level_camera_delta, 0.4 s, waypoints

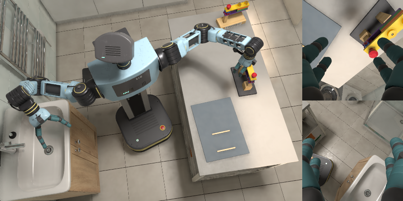R -495 1047 259, 43 73 -52, -69 -10 -72, 112, tips 19 -66 131, 19 66 131, -19 66 131, -19 -66 131. L 423 1302 685, 1 100 0, 68 -1 73, 75, tips 19 46 131, 19 -45 131, -19 -45 131, -19 45 131. Base. Camera 2379, -7 93 36, 100 7 0

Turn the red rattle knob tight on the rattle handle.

R501500500 L496499500500500502500t500500500i500500500m500500500r500500500 B500500500
